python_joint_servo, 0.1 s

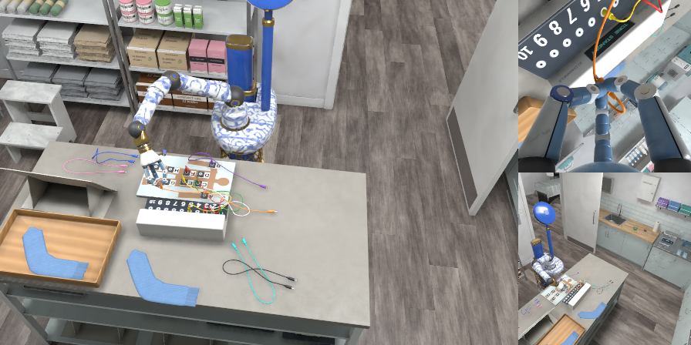R joints 75 60 72 74 -16 55 -60, 630 -243 203, 57 44 -69, 56 40 72, 0, tips 0 -5 142, 10 1 144, -10 1 144. Torso joints 527. Base. Camera 1857 306 1796, -64 -6 -76, -11 99 1
arm.servo_j([1.306, 1.043, 1.248, 1.287, -0.279, 0.953, -1.045])
arm.gripper.move(0.000)
arm.move_thumb(0.000, -0.005, 0.142)
arm.move_index(0.010, 0.001, 0.144)
arm.move_middle(-0.010, 0.001, 0.144)
torso.move(0.527)
base.move(0.000, 0.000, 0.000)

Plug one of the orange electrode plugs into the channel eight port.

arm.servo_j([1.304, 0.962, 1.276, 1.322, -0.247, 0.953, -0.985])
arm.gripper.move(0.017)
arm.move_thumb(0.000, 0.009, 0.132)
arm.move_index(-0.018, -0.010, 0.123)
arm.move_middle(0.018, -0.010, 0.123)
